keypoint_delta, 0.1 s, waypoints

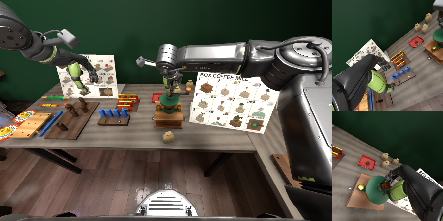R 15 335 450, -1 100 -1, 25 1 97, 16, tips 14 31 124, 24 61 125, 6 63 124, -10 40 61, -21 39 55. L -289 235 358, 0 100 0, -2 0 -100, 48, tips 15 -15 124, 24 -78 125, 7 -78 125, -10 -40 66, -21 -39 60. Base. Head 0 47. Camera 556, 0 73 69, 100 0 0

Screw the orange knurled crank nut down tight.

R501499501498501516502501483t502517495i499494498m499494497r500500498l500500499 L501500500500500505499500496t500500500i500500500m500500499r500500499l501500500 B500500500 E498499
